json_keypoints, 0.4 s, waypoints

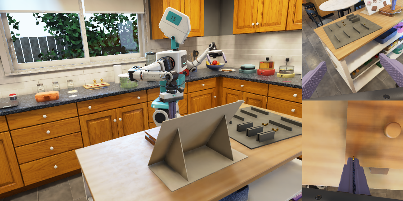R 206 -644 83, 0 0 -100, -71 -70 0, 2. L 404 280 313, 27 -82 -50, -95 -30 -3, 128. Base. Camera 516 -1750 535, -35 89 -28, 93 35 -6
{"right": {"points": [206.8, -643.8, 203.4, 214.1, -636.3, 83.4, 198.5, -651.8, 83.5]}, "left": {"points": [371.3, 378.8, 373.6, 333.8, 258.1, 311.1, 474.8, 302.7, 315.5]}, "base": [0.0, 0.0, 0.000]}

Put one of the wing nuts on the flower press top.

{"right": {"points": [206.7, -643.9, 197.0, 214.3, -638.1, 77.0, 198.5, -650.4, 77.0]}, "left": {"points": [371.2, 378.7, 373.6, 333.7, 258.0, 311.1, 474.8, 302.7, 315.5]}}
